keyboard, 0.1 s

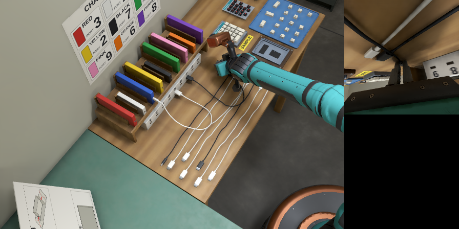R 119 1184 888, -30 70 64, -90 0 -43, 8. Camera 1199, -6 87 49, 100 6 0

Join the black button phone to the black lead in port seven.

> x8
